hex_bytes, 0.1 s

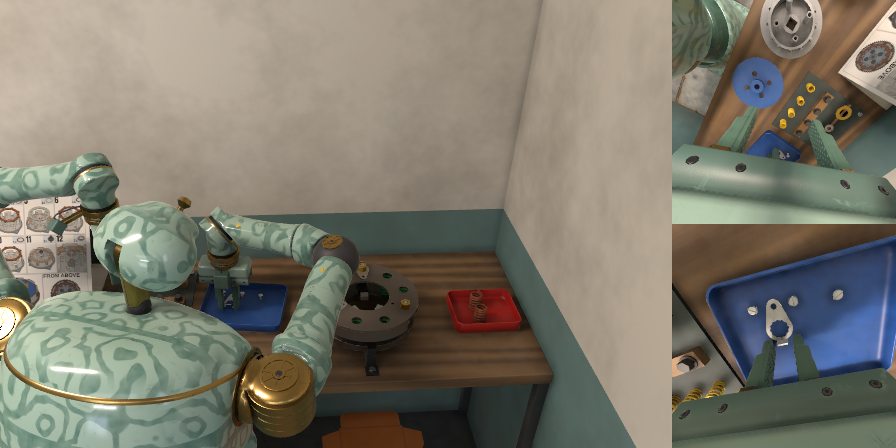R -232 967 1134, 1 100 0, 100 -1 -6, 24. L -435 786 1026, 0 100 0, -41 0 91, 66. Base. Camera 991, 1 55 84, 100 -2 0

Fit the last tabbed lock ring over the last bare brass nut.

7FD800807800800800C88800800800800800800655800800800
